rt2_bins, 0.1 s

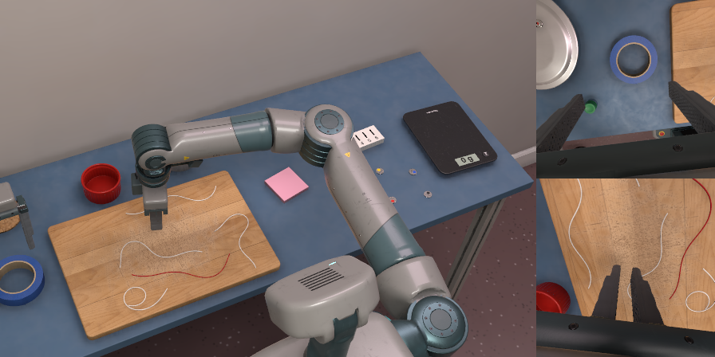R 612 71 83, 7 -1 -100, -95 31 -7, 17. L 600 404 170, 0 0 -100, 0 -100 0, 128. Camera -355 383 1463, 55 -33 -77, -44 -89 7

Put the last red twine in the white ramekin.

0 112 138 126 129 131 120 221 128 128 128 128 128 128 0
